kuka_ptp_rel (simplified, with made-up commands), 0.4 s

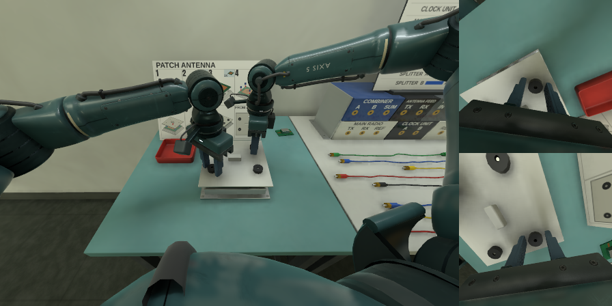R joints 126 40 -128 103 -66 73 165, 454 -206 879, -1 0 -100, 91 -42 0, 38. L joints 95 5 -86 91 95 -95 -151, 400 -58 879, 0 0 -100, 84 55 0, 38. Torso joints 257. Base. Head -16 42. Camera 110 -23 1192, 71 -21 -67, -28 -96 0

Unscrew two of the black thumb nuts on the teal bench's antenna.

R: PTP_REL {A1 -1.11, A2 0.65, A3 1.65, A4 0.04, A5 -1.05, A6 1.03, A7 -11.02}
R: GRIP(20.2)
L: PTP_REL {A1 0.03, A2 -0.03, A3 -0.07, A4 -0.04, A5 0.06, A6 0.05, A7 11.40}
L: GRIP(19.0)
